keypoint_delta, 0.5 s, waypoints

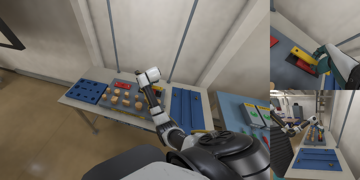R 120 571 547, 0 100 0, 29 0 96, 19, tips 15 28 124, 24 63 125, 6 62 125, -10 42 56, -22 41 51. Base. Head -23 49. Camera 672, 0 75 66, 100 0 0

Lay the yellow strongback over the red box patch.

R500511500505500516496499487t501516495i499492498m500491497r500500501l501499501 B500500500 E501500
